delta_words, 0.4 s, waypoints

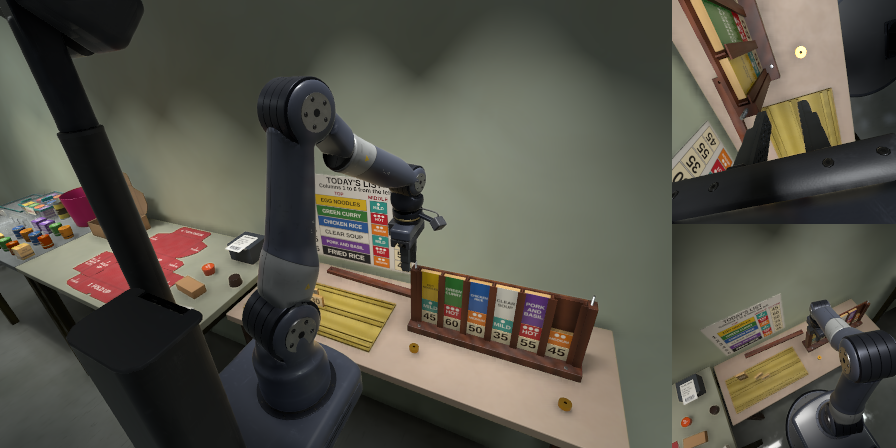R 130 516 742, 1 100 0, -50 0 -86, 32. Base. Camera 764, -5 46 89, 99 11 0

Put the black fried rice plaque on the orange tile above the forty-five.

R left 121 down 32 away 87 cw 1
